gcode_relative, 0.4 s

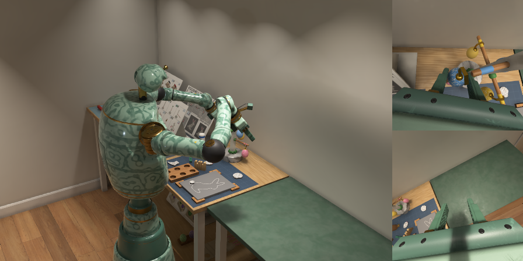R 486 -254 469, 61 -1 -80, -2 -100 -1, 46. L 617 444 209, 58 -3 -81, 0 -100 4, 42. Base. Camera -286 -1935 1368, 26 86 -43, 96 -29 0

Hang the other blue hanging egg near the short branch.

T2 G91 G1 X9.2 Y-21.5 Z-5.6 A0.4 B0.7 C0.7 S39.8
